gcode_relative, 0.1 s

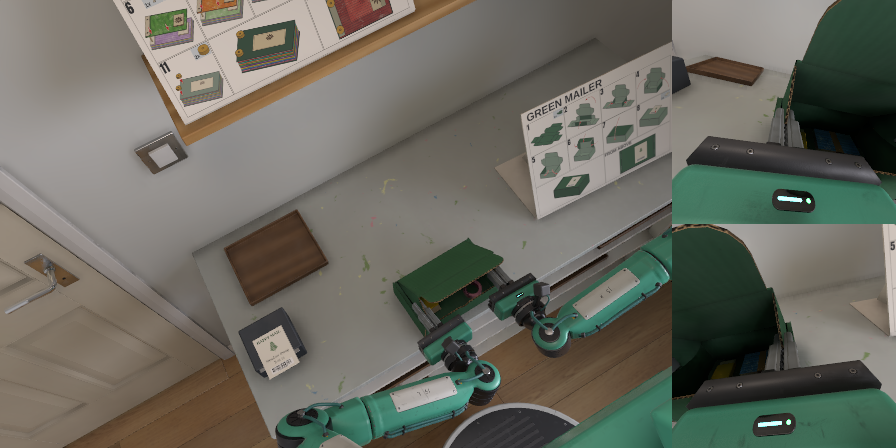R 499 -118 91, 99 0 -15, -1 -100 -3, 2. L 496 71 88, 99 5 -15, 6 -100 2, 2. Base. Camera 181 282 1186, 48 -12 -87, -47 -87 -14

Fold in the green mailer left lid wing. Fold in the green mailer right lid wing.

T1 G91 G1 X0.1 Y0.0 Z0.3 A0.0 B0.0 C0.0 S22.3
T2 G91 G1 X0.0 Y0.0 Z0.0 A0.0 B0.0 C0.0 S0.2
